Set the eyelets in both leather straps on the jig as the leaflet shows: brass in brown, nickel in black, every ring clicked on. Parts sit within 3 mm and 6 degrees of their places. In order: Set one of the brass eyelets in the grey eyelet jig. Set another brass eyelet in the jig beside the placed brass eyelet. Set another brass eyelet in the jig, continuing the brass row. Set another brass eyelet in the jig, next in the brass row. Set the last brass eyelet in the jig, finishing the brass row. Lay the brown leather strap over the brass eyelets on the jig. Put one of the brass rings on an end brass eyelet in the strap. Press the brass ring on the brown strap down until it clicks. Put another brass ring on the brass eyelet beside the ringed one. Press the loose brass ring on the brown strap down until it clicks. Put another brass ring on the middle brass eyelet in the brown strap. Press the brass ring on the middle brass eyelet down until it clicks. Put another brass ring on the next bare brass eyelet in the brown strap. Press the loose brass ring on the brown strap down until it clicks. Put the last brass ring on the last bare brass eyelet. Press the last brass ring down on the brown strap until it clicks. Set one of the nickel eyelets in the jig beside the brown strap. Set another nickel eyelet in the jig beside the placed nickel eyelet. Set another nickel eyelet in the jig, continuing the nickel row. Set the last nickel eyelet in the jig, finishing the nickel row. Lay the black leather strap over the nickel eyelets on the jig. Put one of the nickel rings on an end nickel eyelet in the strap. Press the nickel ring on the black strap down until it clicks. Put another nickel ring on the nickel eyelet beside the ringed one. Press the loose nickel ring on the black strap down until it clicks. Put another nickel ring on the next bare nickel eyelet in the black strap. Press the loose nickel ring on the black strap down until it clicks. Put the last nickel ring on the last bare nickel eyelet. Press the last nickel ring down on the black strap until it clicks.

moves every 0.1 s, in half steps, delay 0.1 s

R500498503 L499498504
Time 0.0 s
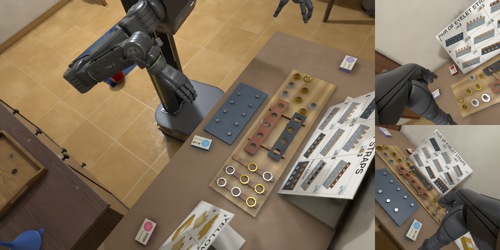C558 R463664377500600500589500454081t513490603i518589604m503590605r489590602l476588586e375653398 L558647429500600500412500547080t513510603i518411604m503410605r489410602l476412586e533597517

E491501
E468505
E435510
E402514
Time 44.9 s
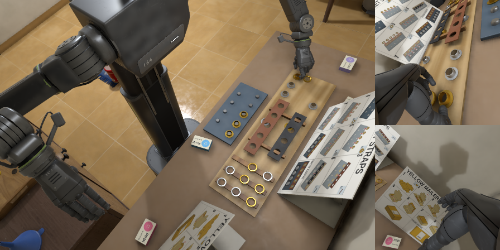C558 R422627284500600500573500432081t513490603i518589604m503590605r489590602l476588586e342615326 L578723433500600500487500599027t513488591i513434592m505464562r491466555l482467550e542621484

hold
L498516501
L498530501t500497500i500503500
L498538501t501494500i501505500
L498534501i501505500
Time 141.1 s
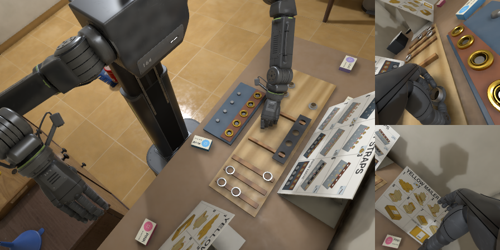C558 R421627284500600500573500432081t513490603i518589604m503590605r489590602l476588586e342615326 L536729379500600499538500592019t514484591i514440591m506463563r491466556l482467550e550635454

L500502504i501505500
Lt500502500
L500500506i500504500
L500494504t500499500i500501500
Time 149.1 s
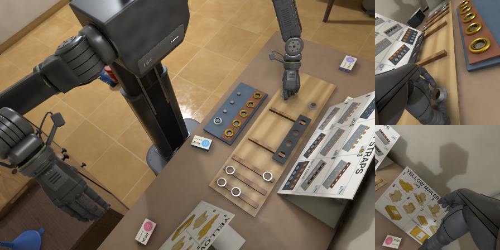C558 R422627284500600500573500432081t513490603i518589604m503590605r489590602l476588586e342615326 L561729411500600500514500599020t513484590i514438592m506464562r492466555l482467549e544630477

Lt500499500i500505500
Lt499504500i500505500
L500500504t500502500i500501500
Lt500498499i500502499
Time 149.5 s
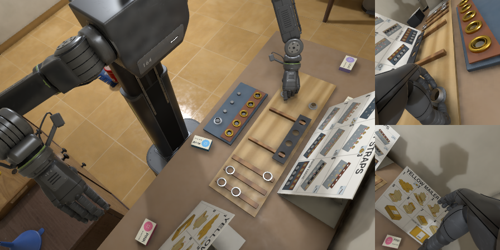C558 R422627284500600500573500432081t513490603i518589604m503590605r489590602l476588586e342615326 L561729410501600500514500599019t513485591i514442591m506464562r492466555l482467549e544630477

Lt501494499i501503499m500500498r500500498l501500499
L499498503t500494499m500500497l501500498
L498490501i500505499r500500497
L498482501t500495499m500500497l500500498
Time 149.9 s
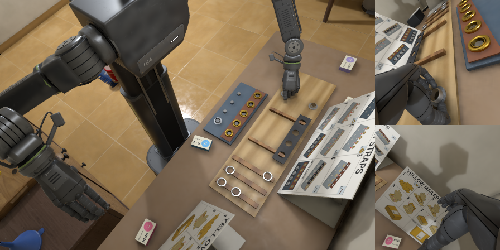C558 R422627284500600500573500432081t513490603i518589604m503590605r489590602l476588586e342615326 L561729411501600500514500599017t514483591i514441591m506464560r492466553l482467548e544630477

L498468501t501494498i501507497m500500497r500500498l500500498
L496452501t501493498i502508497r500500498
L485432499
L467418493t500493498i501509497m500500497r500500498l500500498
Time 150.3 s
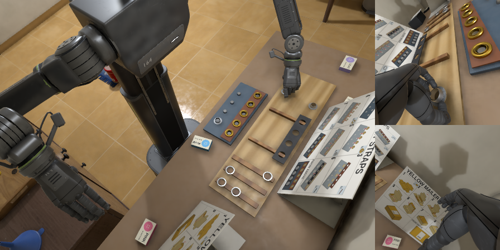C558 R422627284500600500573500432081t513490603i518589604m503590605r489590602l476588586e342615326 L561725411501600500514499599017t514482591i514441592m506464557r492466551l482467546e544627479

L430426484
L392442475r499500498
L366466468499502503500
L358480464m500499499r500499498l500499499
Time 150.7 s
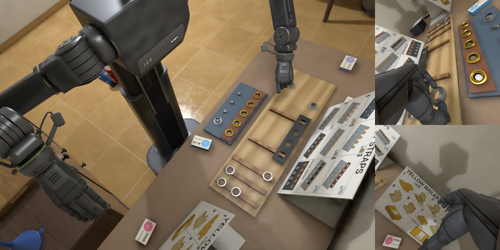C558 R422627284500600500573500432081t513490603i518589604m503590605r489590602l476588586e342615326 L549713408501600501514499599017t514483591i514441592m506464554r492466549l482467544e543619484

L354494464
L348500461
L346504460
L348508459i501508497m500499499r499499499l500499499
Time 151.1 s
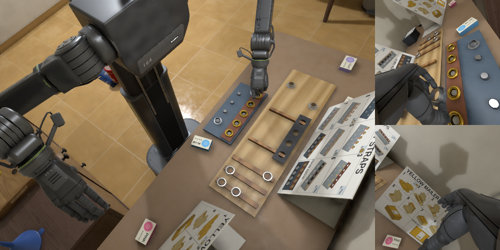C558 R422627284500600500573500432081t513490603i518589604m503590605r489590602l476588586e342615326 L528712403500600501516499599017t514483591i514441592m506463554r492465548l482466544e542622484

L362518463
L379528469
L410538478
L444544487
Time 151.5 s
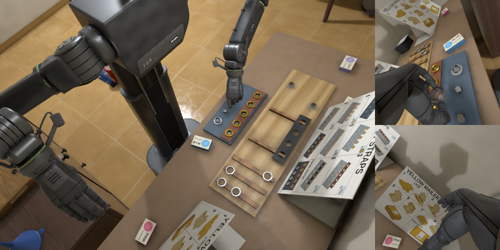C558 R422627284500600500573500432081t513490603i518589604m503590605r489590602l476588586e342615326 L502715397500600501515499599018t514483591i514441592m506462553r491465547l482465543e540637479

L473538495
hold
hold
hold
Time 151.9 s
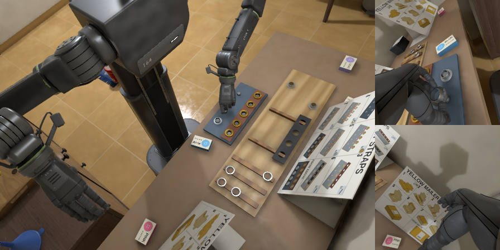C558 R422627284500600500573500432081t513490603i518589604m503590605r489590602l476588586e342615326 L497721396500600500515500599018t514483591i514441592m506462553r491465547l482465543e537644476

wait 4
L501500502
hold
hold
L499512498
L499524496t499493497r500499500
L499530496
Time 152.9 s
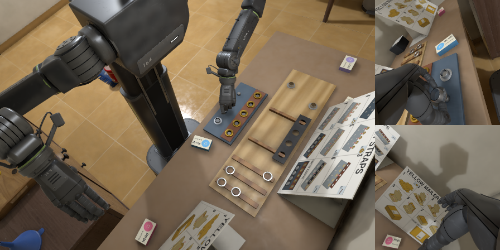C558 R422627284500600500573500432081t513490603i518589604m503590605r489590602l476588586e342615326 L497722395500600500515500599018t514483591i514441592m506462553r491465547l482465543e537645476

L499530498
L500524500
L501520502t500494498i501506498
L501512502t500498499i500502499
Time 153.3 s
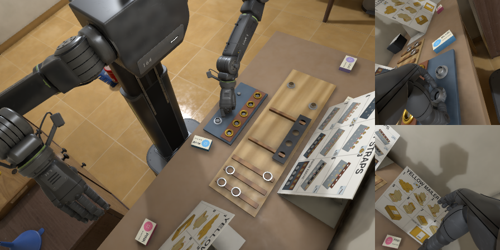C558 R422627284500600500573500432081t513490603i518589604m503590605r489590602l476588586e342615326 L497727395500600500515500599018t513482591i514441592m506462553r491464547l482465543e536648474

Lt500501500i500499500
L499502503t500502500
Lt500503500i500498500
Lt499506500i499493500m500501503r500500501l500500501
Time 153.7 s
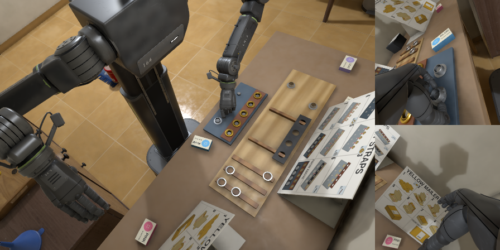C558 R422627284500600500573500432081t513490603i518589604m503590605r489590602l476588586e342615326 L497728395500600500515500599019t513483591i514440592m506462553r491464547l482465543e536648474

Lt500504500m500500505r500500503l501502504
Lm500500505r500501503l500501503
Lm500500505r500502506l501502505
Lm500501504r500501503
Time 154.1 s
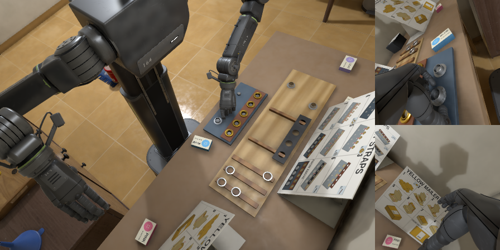C558 R422627284500600500573500432081t513490603i518589604m503590605r489590602l476588586e342615326 L497728395500600500515500599027t513488591i513434592m506462557r491464550l482466546e535648474

Lm500501504r500500503l501501503
Lr500500502
Ll500500501
Ll500500501
Lr500500501
hold
Lr500501501
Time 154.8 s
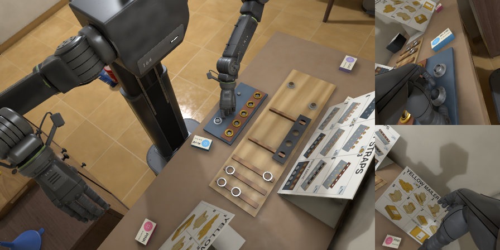C558 R422627284500600500573500432081t513490603i518589604m503590605r489590602l476588586e342615326 L497728395500600500515500599026t513488591i513434592m506463562r492466555l482467550e535648474

L498492501e507494495
L498476501
L505452502
L515428507500504500500
L543418518500508500500
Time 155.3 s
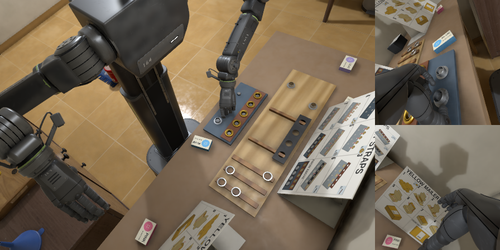C558 R422627284500600500573500432081t513490603i518589604m503590605r489590602l476588586e342614326 L497725395500600500515500599026t513488591i513434592m506463562r492466555l482467550e537646474

L581426533500510500500
L614448547500512500500
L636470555500514500500
L641484556500512500500
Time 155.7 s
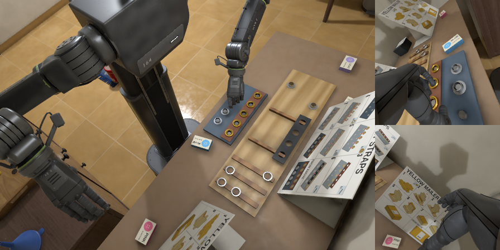C558 R422627284500600500573500432081t513490603i518589604m503590605r489590602l476588586e342614326 L508713399500600501520499598026t513488591i513434592m506463562r492466555l482467550e541632480

L633492552498510501500
L625498547497508499500
L625500547499508498500
L629502547499510498500
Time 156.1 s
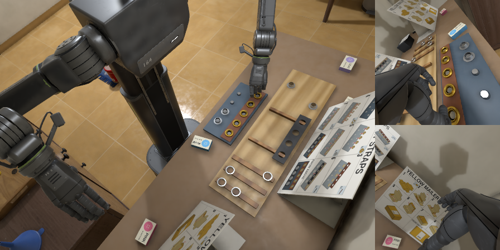C558 R422627284500600500573500432081t513490603i518589604m503590605r489590602l476588586e342614326 L530711408500600501527499596026t513488591i513434592m506463562r492466555l482467550e542619485

L635504551498512501500
L640510552496514501500
L632520548496512500500
L614534542497510499500
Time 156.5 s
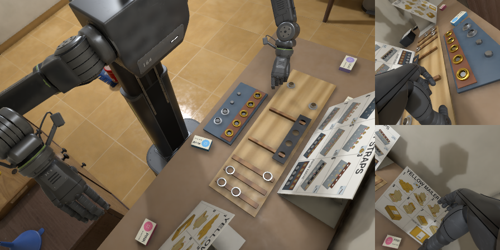C558 R422627284500600500573500432081t513490603i518589604m503590605r489590602l476588586e342614326 L550712415500600501532499595026t513488591i513434592m506463562r492466555l482467550e542617485

L582544531499508498500
L548552520499508498500
L521544511
hold
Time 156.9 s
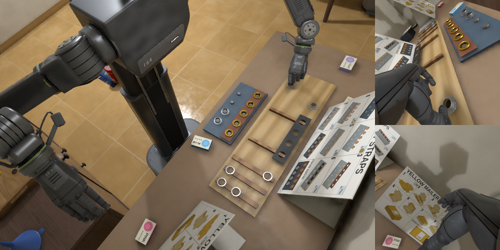C558 R422627284500600500573500432081t513490603i518589604m503590605r489590602l476588586e342614326 L569719421500600500538500593026t513488591i513434592m506463562r492466555l482467550e545623480

hold
L498502501
hold
hold
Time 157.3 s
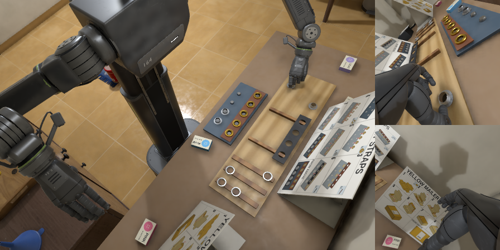C558 R422627284500600500573500432081t513490603i518589604m503590605r489590602l476588586e342615326 L570722422500600499539500592026t513488591i513434592m506463562r492466555l482467550e545625478

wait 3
L498498501
hold
hold
L498518501501500502500
L498534501t500497500i500503500
L497542499t501495500i501505500
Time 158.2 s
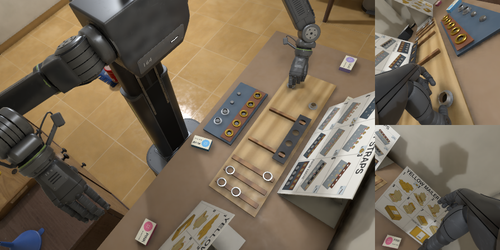C558 R422627284500600500573500432081t513490603i518589604m503590605r489590602l476588586e342614326 L570723422500600500539500592026t513488591i513434592m506463562r492466555l482467550e545626478

L498536501i501505500
L498522501i501505500
Li500505500
Li500505500
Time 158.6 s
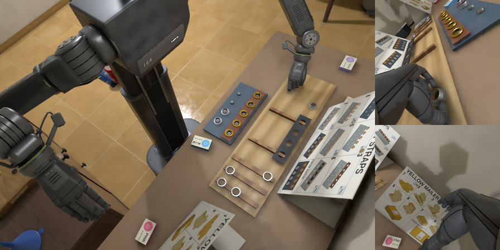C558 R422627284500600500573500432081t513490603i518589604m503590605r489590602l476588586e342614326 L570729422499600500539500592020t514484591i514439592m506463562r492466555l482467550e545630475

L499502503t500497499i500505500
Lt500495499i500505500
L501500502t500499499i500501499
Lt500497499i501504499m500500499r500500499l500500499
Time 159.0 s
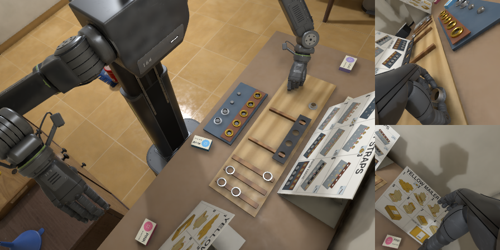C558 R422627284500600500573500432081t513490603i518589604m503590605r489590602l476588586e342614326 L569729421500600500539500592017t514483591i514442592m506463562r492466555l482467550e545630474

L499498503t500496499i501505498m500500497r500500498l500500498
L499492503r500500497
L499484503m500500497l501500498
L498468501t500496498i501506498m500500497r500500498l501499498
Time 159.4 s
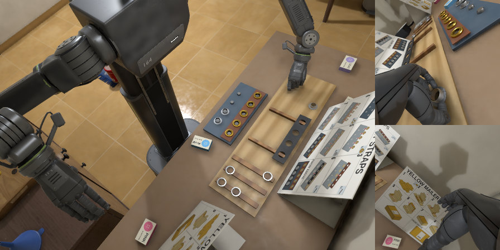C558 R422627284500600500573500432081t513490603i518589604m503590605r489590602l476588586e342614326 L570729422500600500539500592017t514482591i514442592m506463560r492466554l482467548e545630475

L496452501
L486432497500496500500t500493498i501508497m500500497r500500498l500500498
L467418493500492500500
L429424482500488500500i501509497m500500498r500500498l500500498
